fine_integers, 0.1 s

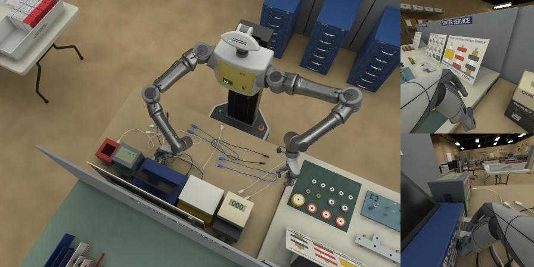R 701 -228 36, 62 -5 -78, -12 -99 -4, 2, tips 18 39 122, 18 66 123, 7 48 69, -11 46 61. L 549 465 224, 46 -27 -85, -50 -87 1, 15, tips 16 -29 122, 18 -73 124, 7 -47 80, -11 -44 71. Base. Camera 1134 374 1838, -36 -24 -90, -45 89 -5
70067,-22756,3570,29495,-2038,10396,189,1785,3933,12180,1844,6644,12317,703,4841,6868,-1076,4618,6106,54941,46483,22352,27915,-7384,7962,1509,1607,-2868,12232,1756,-7298,12385,658,-4697,8011,-1074,-4356,7128,0,0,0

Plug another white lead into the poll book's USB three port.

69945,-22775,3535,29485,-2045,10413,527,1635,3179,12127,1785,6936,12267,704,4630,7794,-1075,4497,6937,55021,46469,22308,27917,-7384,7957,1487,1584,-2805,12191,1747,-7305,12387,650,-4700,8024,-1075,-4423,7121,19,-5,0
